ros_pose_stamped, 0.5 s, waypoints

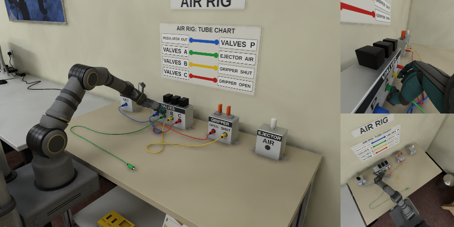R 647 -14 73, 63 -4 -78, -6 -100 0, 15, tips 14 20 91, 14 59 92, 5 37 63. Base. Camera -292 -836 602, 71 58 -40, 62 -78 -3
pose: {position: {x: 0.6470, y: -0.0141, z: 0.0727}, orientation: {x: 0.942, y: -0.030, z: 0.333, w: 0.010}}
gripper: {position: 0.0152}
thumb: {thumb_x: 0.0142, thumb_y: 0.0202, thumb_z: 0.0907}
index: {index_x: 0.0142, index_y: 0.0591, index_z: 0.0915}
middle: {middle_x: 0.0054, middle_y: 0.0370, middle_z: 0.0630}
base: {forward: 0.0000, left: 0.0000, turn_left: 0.000}

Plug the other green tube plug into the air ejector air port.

pose: {position: {x: 0.6141, y: -0.0139, z: 0.1119}, orientation: {x: 0.943, y: -0.030, z: 0.332, w: 0.010}}
gripper: {position: 0.0156}
thumb: {thumb_x: 0.0140, thumb_y: 0.0197, thumb_z: 0.0900}
index: {index_x: 0.0142, index_y: 0.0590, index_z: 0.0916}
middle: {middle_x: 0.0054, middle_y: 0.0370, middle_z: 0.0621}
base: {forward: -0.0001, left: 0.0000, turn_left: 0.000}
